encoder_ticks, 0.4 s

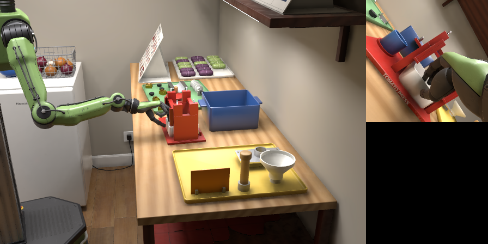R joints 4 38 94 -30 17, 596 -439 62, 52 -39 -76, 84 7 54, 18, tips 15 31 124, 24 63 125, 6 64 125, -10 40 66. Torso joints 729. Base. Camera 76 -1939 763, 34 85 -40, 93 -37 -1
2098,2477,3116,1702,2240,18,15,31,124,24,63,125,6,64,125,-10,40,66,729,0,0,2048

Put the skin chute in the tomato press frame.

2040,2540,3193,1691,2321,17,15,31,124,24,63,125,6,65,125,-10,40,65,729,0,0,2048
